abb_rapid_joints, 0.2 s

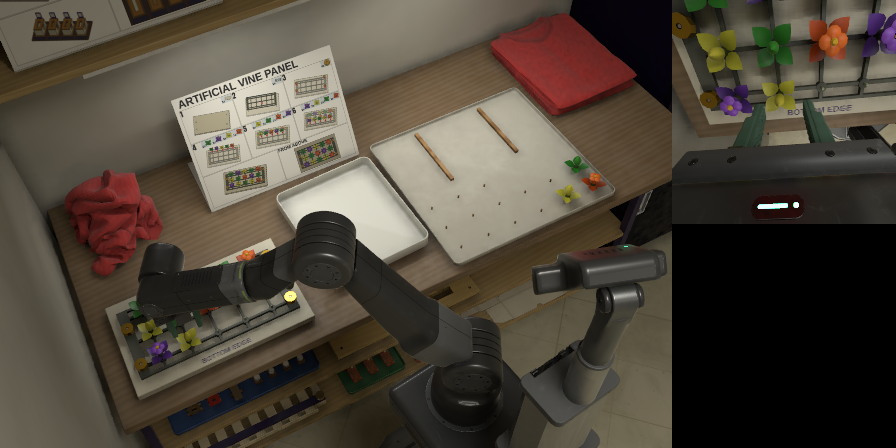R joints -53 45 63 0 71 59, 474 434 106, 0 0 -100, -11 -99 0, 44. Torso joints 411. Base. Camera -438 561 1520, 53 -30 -79, -55 -84 -5
MoveAbsJ [-52.6,44.9,63.5,-0.1,71.4,59.2], vmax, fine, tool0;
g_MoveTo 44.0;
Set_torso [411.3];
Set_base [0.0,0.0,0.0];

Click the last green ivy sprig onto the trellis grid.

MoveAbsJ [-50.6,40.1,68.1,-0.1,71.7,57.2], vmax, fine, tool0;
